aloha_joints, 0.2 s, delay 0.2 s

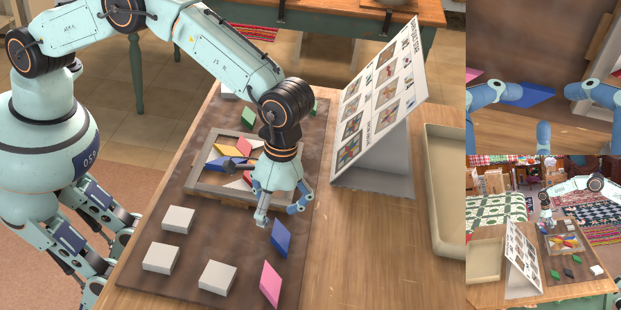R joints 23 45 57 4 69 -100, 577 -243 62, 0 0 -100, 25 97 0, 53, tips 0 -35 136, 30 17 135, -30 17 135. Torso joints 226. Base. Camera 639 -948 750, -16 77 -62, 97 23 4
[0.393, 0.777, 1.001, 0.072, 1.212, -1.737, 0.37, 0.000, -0.035, 0.136, 0.030, 0.017, 0.135, -0.030, 0.017, 0.135, 0.226, 0.000, 0.000, 0.000]

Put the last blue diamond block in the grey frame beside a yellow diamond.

[0.413, 0.900, 0.813, 0.071, 1.269, -1.864, 0.38, 0.000, -0.035, 0.136, 0.031, 0.018, 0.135, -0.030, 0.018, 0.135, 0.226, 0.000, 0.000, 0.000]
